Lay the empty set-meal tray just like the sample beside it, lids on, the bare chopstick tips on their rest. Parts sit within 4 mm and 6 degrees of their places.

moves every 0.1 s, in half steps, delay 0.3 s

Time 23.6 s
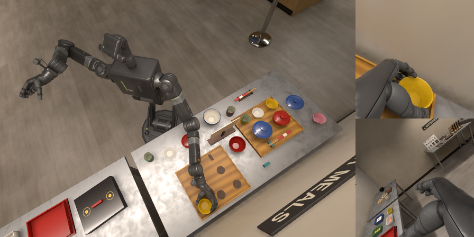C565 R284676369482530406402498519096t515488623i521606624m504606625r487607622l472604602e291693476 L514785230476556421407510536074t515498625i521413626m504405625r488411622l473411609e500768355

hold
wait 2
L500502498e502498500
L500508498e500498498
L500514498e498500500
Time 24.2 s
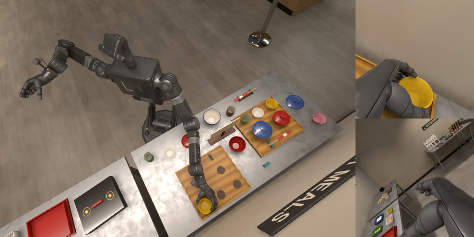C565 R284676369482530406402498519096t515488623i521606624m504606625r487607622l472604602e291693476 L514785230476557421407510536074t515498625i521413626m504405625r488411622l473411609e500768355

L500516498t501491501m500508500r500502500e496502500
L498516500e496504500
L498512500e496504500
Le496502500
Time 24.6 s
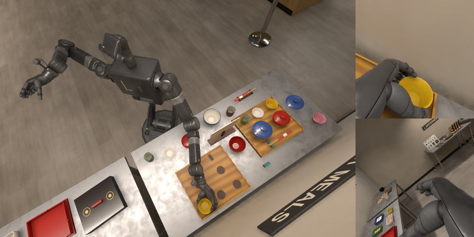C565 R284676369482530406402498519096t515488623i521606624m504606625r487607622l472604602e291693476 L514788230476557421407510536074t515498625i521413626m504405625r488411622l473411609e500768355

L500502500
hold
Lt498491500
hold
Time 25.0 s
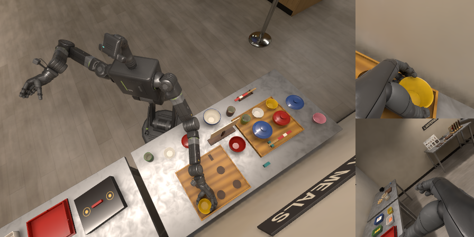C565 R284676369482530406402498519096t515488623i521606624m504606625r487607622l472604602e291693476 L514789230476556421407510536074t516498625i521413626m504405625r487411622l473411609e499768355

R504506488500496500500t500505501i500495501m500494500r500495500l500496502 Lt499495500m500504500r500501500
R515520467502490500500t500510501i500490501m500489500r500489500l500492504 Lt501500500m499500500r500500501
R526536441504482500500t500513503i500493502m500495500r500494500l500496502 Lt501501500i500499500m500499500r500499500l500499500
R537550419506474500500t500502500i500499500r500499500l500503499 Lt500502500i500498500m500498500r500498500l500498499
R546558408506470498500t500501500i500499500m500499500r500498500l500501500 Li500497500m500498500r500497500l500497499
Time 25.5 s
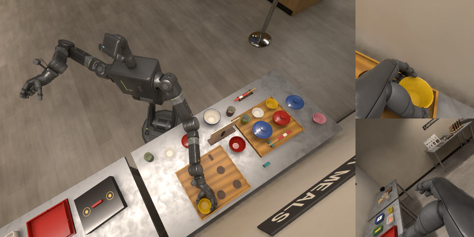C565 R286678366486531406401498515087t515496624i521598626m504598625r488599622l472599605e290694474 L514789230476556421407510536075t517499625i521413626m503404625r487411622l473411609e499768355

R550560406508470498500t500516501i500491501m500494500l500497502 Lt500502500i500496500m500497500r500497500l500496499
R550560406506470500500t500499499i500500499m500498500r500499500l500501499 Lt499508500i500493501m500493500r500489500l500492497
R550558404506470502500t500504500i500499500m500498500r500499500l500499501 Li500492500m501495500r500489500l500492497
R550556406506470502500t500492499i500503499m500501500l500498501 Li500492499r500491499l499492496
